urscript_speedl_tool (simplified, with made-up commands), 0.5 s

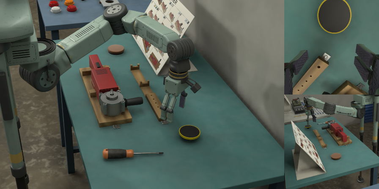R 141 891 1251, -1 100 0, -57 -1 -82, 93. Base. Camera 974, 2 55 83, 100 -3 0

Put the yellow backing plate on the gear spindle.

speedl(in_tool([0.112, 0.012, 0.032, 0.01, -0.01, -0.21]), a=5)
rq_move(58)
set_base([0.000, 0.000, 0.000])
